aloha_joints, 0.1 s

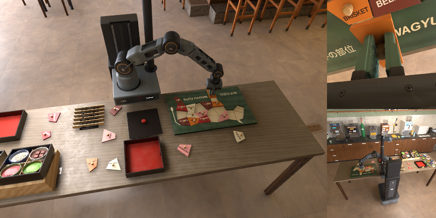R joints -76 55 74 0 51 89, 194 543 96, 0 -1 -100, -22 -98 1, 13. Torso joints 564. Base. Camera 1135 42 1148, -63 11 -77, 18 98 0
[-1.330, 0.960, 1.293, -0.002, 0.896, 1.549, 0.13, 0.564, 0.000, 0.000, 0.000]

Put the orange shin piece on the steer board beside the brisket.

[-1.381, 1.095, 1.118, 0.003, 0.931, 1.596, 0.00, 0.564, 0.000, 0.000, 0.000]
